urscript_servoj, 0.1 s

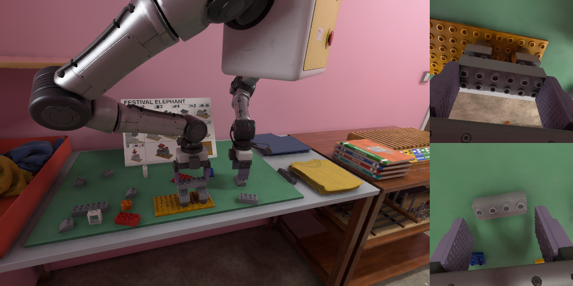R joints 46 23 -129 122 24 -76 -102, 127 -92 63, 0 0 -100, -70 71 0, 71. L joints 54 29 -122 123 34 -74 74, 209 103 99, 0 0 -100, -61 -79 0, 89. Torso joints 520. Base. Camera -194 586 486, 51 -77 -38, -83 -56 4
servoj([0.8106, 0.4039, -2.2430, 2.1208, 0.4246, -1.3351, -1.7836]) # right
rq_move(62) # right
servoj([0.9495, 0.5069, -2.1218, 2.1536, 0.5980, -1.2920, 1.2993]) # left
rq_move(14) # left
set_torso([0.520])
set_base([0.000, 0.000, 0.0000])

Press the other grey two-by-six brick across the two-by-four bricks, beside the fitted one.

servoj([0.7816, 0.4105, -2.2283, 2.0858, 0.4098, -1.3199, -1.8077]) # right
servoj([0.9468, 0.5051, -2.1217, 2.1457, 0.5973, -1.2870, 1.2968]) # left
rq_move(20) # left
